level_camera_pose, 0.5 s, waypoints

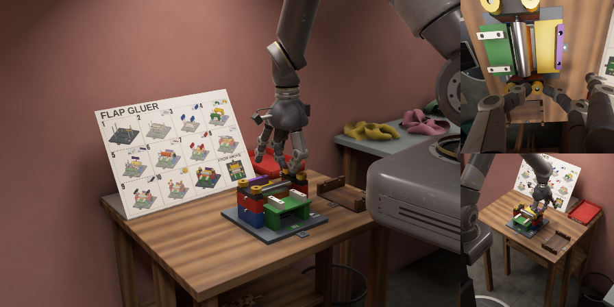R 130 426 1164, 0 100 0, -45 0 89, 18, tips 0 -22 175, 30 100 175, 0 20 177, -30 100 175. Base. Camera 547, -1 32 95, 100 4 0
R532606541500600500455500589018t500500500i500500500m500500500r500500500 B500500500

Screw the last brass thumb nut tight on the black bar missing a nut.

R532606541500600500563500577004t500515494m500479491
